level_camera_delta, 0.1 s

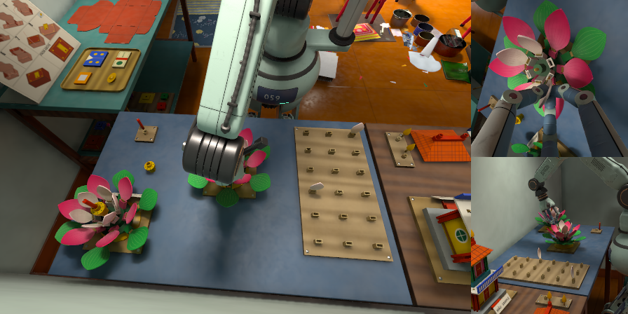R -28 506 269, 3 91 41, -6 41 -91, 0, tips 0 -9 146, 6 4 146, -6 4 146. Base. Camera 652, -1 86 51, 100 1 0

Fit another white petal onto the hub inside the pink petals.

R500500500500501501500t500509495i491494494m510493493 B500500500
